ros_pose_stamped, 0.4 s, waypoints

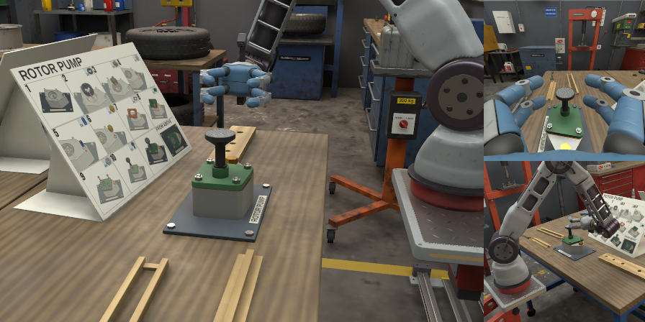R 733 45 212, 1 100 -3, 100 -1 2, 60, tips 18 -38 139, 18 38 138, -18 38 139, -18 -38 138. Base. Camera 554 924 405, 16 -92 -34, -98 -18 1
pose: {position: {x: 0.7333, y: 0.0452, z: 0.2124}, orientation: {x: -0.505, y: -0.512, z: -0.499, w: 0.484}}
gripper: {position: 0.0601}
thumb: {thumb_x: 0.0181, thumb_y: -0.0381, thumb_z: 0.1388}
index: {index_x: 0.0184, index_y: 0.0380, index_z: 0.1384}
middle: {middle_x: -0.0184, middle_y: 0.0379, middle_z: 0.1387}
ring: {ring_x: -0.0184, ring_y: -0.0383, ring_z: 0.1385}
base: {forward: 0.0000, left: 0.0000, turn_left: 0.000}

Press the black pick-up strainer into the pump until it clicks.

finished: true
